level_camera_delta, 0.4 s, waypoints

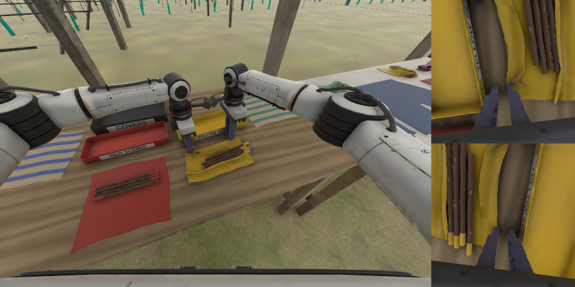R 62 453 448, 0 100 -1, -38 1 93, 19. L -107 452 373, 0 100 0, 38 0 -93, 19. Base. Head 0 49. Camera 469, 0 75 66, 100 0 0

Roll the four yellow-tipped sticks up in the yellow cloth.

R501458497501502500500 L500459499500501500500 B500500500 E500500
